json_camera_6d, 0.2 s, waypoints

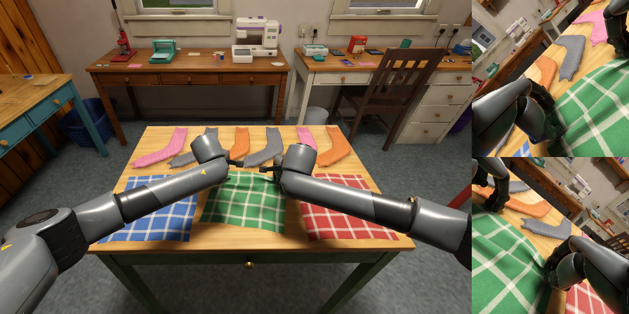R 145 79 754, 0 74 67, 3 -67 74, 0, tips 17 41 122, 24 56 124, 6 55 123, -14 43 57. L -49 58 776, -3 75 67, -15 65 -74, 45, tips 17 -15 123, 26 -76 125, 6 -77 124, -13 -40 67. Base. Head -5 41. Camera 687, 0 -75 -66
{"right": {"position": [0.145, 0.079, 0.754], "rotation": [-1.000, -0.020, 0.023, 0.030, -0.674, 0.738], "gripper": 0.000, "thumb": [0.017, 0.041, 0.122], "index": [0.024, 0.056, 0.124], "middle": [0.006, 0.055, 0.123], "ring": [-0.014, 0.043, 0.057]}, "left": {"position": [-0.049, 0.058, 0.776], "rotation": [0.988, 0.125, -0.089, -0.149, 0.655, -0.741], "gripper": 0.045, "thumb": [0.017, -0.015, 0.123], "index": [0.026, -0.076, 0.125], "middle": [0.006, -0.077, 0.124], "ring": [-0.013, -0.040, 0.067]}, "base": [0.000, 0.000, 0.000], "head": [-0.089, 0.721]}

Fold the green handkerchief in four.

{"right": {"position": [0.145, 0.079, 0.755], "rotation": [-1.000, -0.020, 0.023, 0.030, -0.673, 0.739], "gripper": 0.000, "thumb": [0.018, 0.050, 0.118], "index": [0.024, 0.051, 0.122], "middle": [0.006, 0.051, 0.121], "ring": [-0.013, 0.043, 0.057]}, "left": {"position": [-0.049, 0.060, 0.778], "rotation": [0.988, 0.128, -0.090, -0.152, 0.649, -0.746], "gripper": 0.026, "thumb": [0.018, -0.031, 0.121], "index": [0.026, -0.070, 0.124], "middle": [0.006, -0.070, 0.122], "ring": [-0.013, -0.040, 0.064]}, "base": [0.000, 0.000, 0.000], "head": [-0.089, 0.722]}
